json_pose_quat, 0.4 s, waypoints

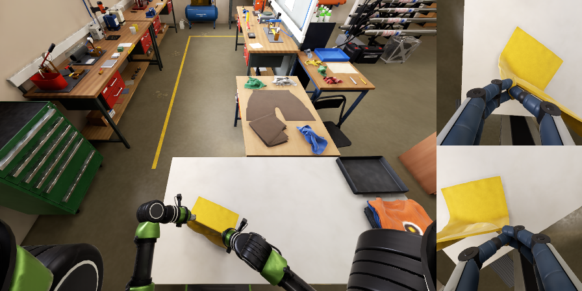R 228 -62 235, 12 -5 -99, -50 -87 -2, 0, tips 0 -6 142, 12 -3 143, -12 2 145. L 315 147 234, 14 -5 -99, 5 -100 6, 0, tips 0 9 144, 12 -3 147, -12 -3 146. Base. Head 0 52. Camera 106 0 1041, 62 0 -78, 0 -100 0
{"right": {"position": [0.228, -0.062, 0.235], "rotation": [0.007, 0.964, -0.259, 0.067], "gripper": 0.000, "thumb": [0.000, -0.006, 0.142], "index": [0.012, -0.003, 0.143], "middle": [-0.012, 0.002, 0.145]}, "left": {"position": [0.315, 0.147, 0.234], "rotation": [0.029, 0.997, 0.025, 0.069], "gripper": 0.000, "thumb": [0.000, 0.009, 0.144], "index": [0.012, -0.003, 0.147], "middle": [-0.012, -0.003, 0.146]}, "base": [0.000, 0.000, 0.000], "head": [0.001, 0.902]}

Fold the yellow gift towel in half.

{"right": {"thumb": [0.000, 0.018, 0.128], "index": [0.012, -0.019, 0.133], "middle": [-0.012, -0.019, 0.133]}, "left": {"position": [0.316, 0.149, 0.233], "thumb": [0.000, -0.020, 0.126], "index": [0.012, 0.021, 0.132], "middle": [-0.012, 0.019, 0.133]}, "head": [0.000, 0.903]}
